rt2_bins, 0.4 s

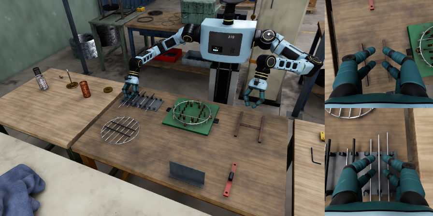R 455 -528 38, 59 -3 -81, -5 -100 0, 14, tips 19 -15 131, 19 15 131, -19 16 131, -19 -15 131. L 491 213 165, 51 -12 -85, -22 -98 0, 14, tips 19 15 131, 19 -15 131, -19 -15 131, -19 15 131. Base. Camera 1482 167 871, -72 -32 -61, -37 93 -6

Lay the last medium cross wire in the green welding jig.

0 128 128 128 128 128 128 255 128 135 128 128 121 128 128 122 128 128 134 128 128 128 128 128 128 128 223 128 128 128 128 128 128 128 128 128 128 128 128 128 128 128
